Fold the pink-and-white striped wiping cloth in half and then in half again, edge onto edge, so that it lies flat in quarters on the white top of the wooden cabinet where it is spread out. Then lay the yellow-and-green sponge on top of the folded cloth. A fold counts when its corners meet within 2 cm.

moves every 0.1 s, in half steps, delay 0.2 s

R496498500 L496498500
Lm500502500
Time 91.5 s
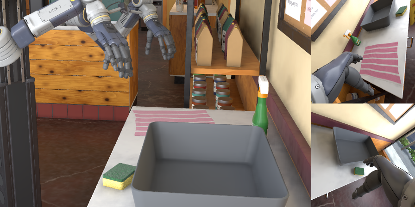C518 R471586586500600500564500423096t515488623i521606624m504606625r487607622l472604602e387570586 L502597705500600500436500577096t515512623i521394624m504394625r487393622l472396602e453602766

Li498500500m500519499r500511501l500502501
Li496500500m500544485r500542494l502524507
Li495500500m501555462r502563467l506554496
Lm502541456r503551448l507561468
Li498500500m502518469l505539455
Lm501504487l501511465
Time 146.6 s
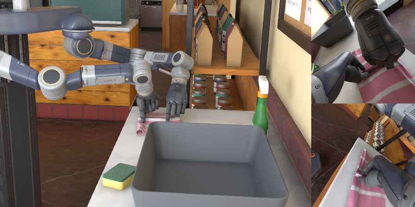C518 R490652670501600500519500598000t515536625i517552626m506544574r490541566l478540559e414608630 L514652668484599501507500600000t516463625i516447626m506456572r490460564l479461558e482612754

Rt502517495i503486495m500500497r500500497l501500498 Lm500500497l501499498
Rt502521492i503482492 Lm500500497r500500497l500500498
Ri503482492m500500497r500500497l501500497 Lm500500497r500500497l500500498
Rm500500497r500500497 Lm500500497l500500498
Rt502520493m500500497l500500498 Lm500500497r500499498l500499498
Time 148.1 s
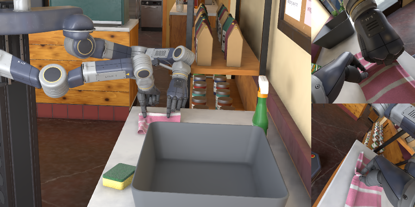C518 R491646670501600500519499598000t513538625i516552626m506545563r490542556l478542551e414606630 L514645669485599503508499600000t516464625i516448626m506455563r490458556l478458551e483609755

R500474507506502499500 L501472506507502500500
hold
hold
hold
hold
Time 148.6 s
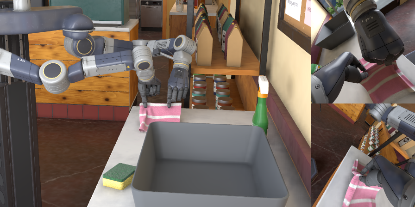C518 R492638672501600506521494598000t513539625i516552626m506545562r490543556l478542551e415603630 L515638670485599508510494599000t516464625i517448626m506455563r490457556l478458551e485602754

hold
R494500501
hold
hold
L497498499
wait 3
R499482506506502501500 L500484504504504500500
R503466512510506501500 L502468508509508499500
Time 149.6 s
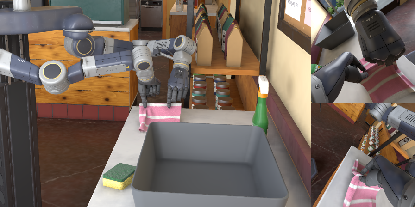C518 R492638673501600506521494598000t513539625i516552626m506545562r490543556l478542551e415603630 L515638670485599508510494599000t516464625i517448626m506455563r490457556l478458551e485602754

R505454520513510499500 L505456511512510497500
R506450525515512498500 L505450516517512497500
R509442530517516497500e499492494 L507444519518516496500e519442477
R508440532518516496500 L507440519518518496500e515440474
R506444529520516495500 L506444517518514496500e512448474
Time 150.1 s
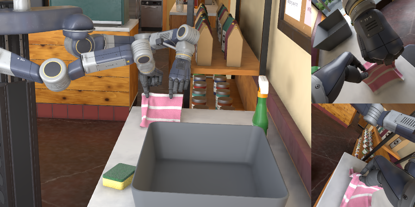C518 R494628678502599517529483594000t513539625i516552626m506545562r490543556l478542551e416601631 L517628674488597520518483597000t516464625i517448626m506455563r490457556l478458551e488594751

R505450523518514496500 L503450512518512496500e511456472
R502460515516508495500 L501458509517508497500e509462473
R500468512513504494500 L500466507514504496500e505470481
R497482507 L498482504508502498500e503482486
hold
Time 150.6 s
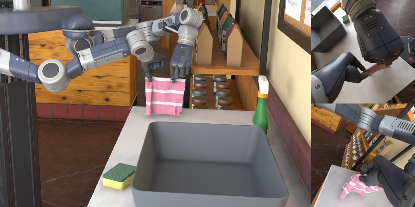C518 R497614685509594532538467586000t513539625i516552626m506545562r490543556l478542551e415601628 L519614678495593536528467590000t516464625i517448626m506455563r490457556l478458551e491580744

hold
hold
hold
hold
hold
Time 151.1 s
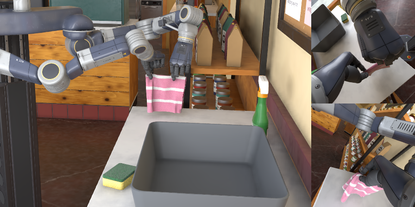C518 R497613685510594534538465586000t513539625i516552626m506545562r490543556l478542551e415602628 L519613678495592538528464589000t516464625i517448626m506455563r490457556l478458551e492578743

hold
hold
hold
hold
hold
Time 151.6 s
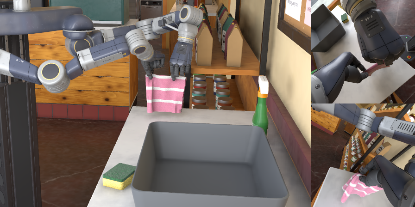C518 R497613685510594534538465586000t513539625i516552626m506545562r490543556l478542551e415602628 L519613678496592538528464589000t516464625i517448626m506455563r490457556l478458551e492578743

hold
hold
hold
hold
hold
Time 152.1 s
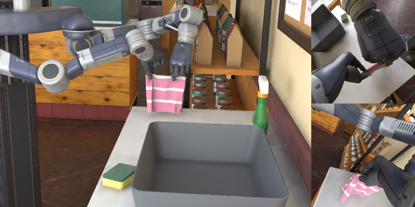C518 R497613685510594534538465586000t513539625i516552626m506545562r490543556l478542551e415602628 L519613678495592538528465589000t516464625i517448626m506455563r490457556l478458551e492578743

R496500498502500499500 L496498498
R493512485506500499500 L492508486505500497500
R488524470512500497500 L487520471510500496500
R481528450516500495500 L481526450514500496500
R477528436517500494500 L478528438516500495500
R475528429517500494500 L476528430517500494500
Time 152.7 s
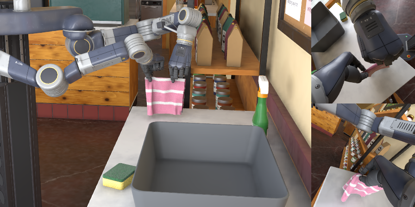C518 R496616682511592538538461584000t513539625i516552626m506545562r490543556l478542551e413607625 L518615676497591541527461588000t516464625i517448626m506455563r490457556l478458551e493578740

R473530430516500495500 L475528429517500494500e517496424
R474534431516500495500 L474532431516500495500e513496422
R475538433514500496500 L475536433513500494500e508500422
R476542435514500496500 L476540435513500494500
R477544436514500496500 L477544436514500496500
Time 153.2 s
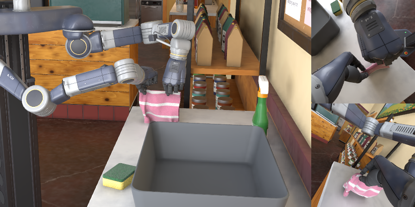C518 R490624664516584552536446576000t513538625i516552626m506545562r490543556l478542551e404621615 L513624657501583556525446580000t516464625i517448626m506455563r490457556l478458551e498577721

R478550438514498496500 L478550438514500496500
R478552441514498496500 L479552440513500494500
R480554444514500496500 L479552443513500494500
R480552444514500496500 L478550445513502494500
R480546449511500498500 L480544449511502495500e476518423
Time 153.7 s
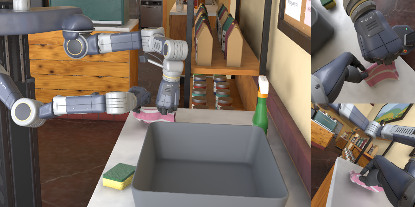C518 R485637647519575563533435568000t513538625i516552626m506545562r490543556l478542551e397629611 L507637640504575566523435572000t516464625i517448626m506455563r490457556l478458551e497582699

R482536455506500499500 L482536452505500497500e477514432
R484524463 L486526462
R488516472 L488516472500500500500
R492508486 L492506486
L495500496499500498500
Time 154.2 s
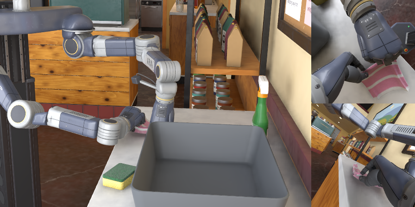C518 R481648633521569569531428562000t513538625i516552626m506545562r490543556l478542551e395629609 L503648627506569572521428566000t516464625i517448626m506455563r490457556l478458551e492587681

hold
hold
hold
hold
hold
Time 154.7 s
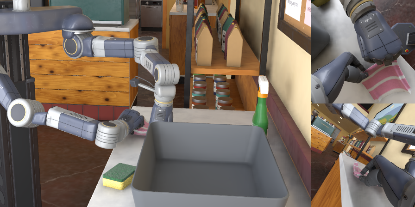C518 R481649632521569569531429562000t513538625i516552626m506545562r490543556l478542551e396628608 L502649625506569572521428566000t516464625i517448626m506455563r490457556l478458551e491587679

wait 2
Rt503517494i503483494m500500501r500500501 Lt500481493i503517493m500500501r500501501
Rt502506497i501495497m500499505r500499504l501498503 Lt499491496i501506497m500501505r500502503l501502502
Rt502495499i499507499m500498510r500498509l501498506 Lt499503499i499492500m500501509r500503508l500501504
Rt502491500i499512500m500500508r500499506l501498507 Lt499508499i498489499m500499508r500501505l500502505
Rt501490500i498513500 Lt498509500i498488499m500499504r500501503
Rt500494500i499508500m500500502r500500502l500499503 Lt499506500i499492500m500500502r500500502l500500502
Rt500498500i500502500m500500502r500500502 Lt500502500i500497500l501500502
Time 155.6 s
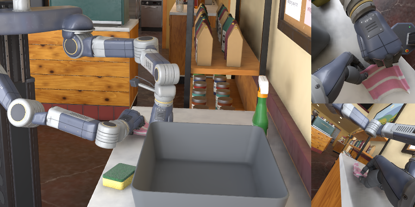C518 R481649632521569569531429563001t515535624i516557625m507544571r490541563l479540557e396628608 L503649625506569572521428566002t516466624i516442625m506456571r490460562l478460555e491587679

Lm500501501r500500502
Rm500499501r500499501 Li500501500m500501501r500500502l500500502
Rt500501500 Lt500499500r500500502l500500502
R496490493 L496492493m500500501
R490476480 L495478480
R488468472500502500500 L495468473
